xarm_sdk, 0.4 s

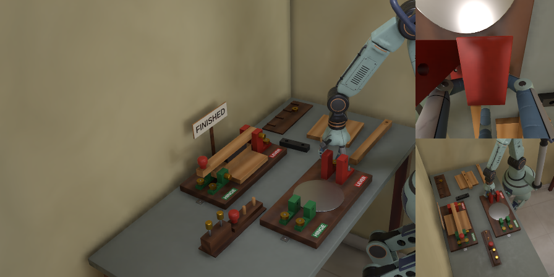R 286 40 58, 0 1 -100, 65 -76 0, 31, tips 0 -23 146, 21 9 146, -20 14 147. Base. Camera 65 1613 1150, 35 -78 -52, -93 -36 -9
arm.set_servo_cartesian([285.6, 40.3, 58.4, -179.9, -0.3, 40.9])
arm.set_gripper_position(183)
arm.move_thumb(0.0, -22.7, 146.2)
arm.move_index(21.2, 8.7, 146.0)
arm.move_middle(-19.8, 13.8, 146.7)
base.move(0.0, 0.0, 0.0)

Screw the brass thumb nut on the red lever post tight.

arm.set_servo_cartesian([285.6, 40.4, 58.3, -179.9, -0.3, 58.7])
arm.set_gripper_position(193)
arm.move_thumb(0.0, -24.3, 146.2)
arm.move_index(21.0, 11.7, 146.9)
arm.move_middle(-20.7, 12.2, 147.0)
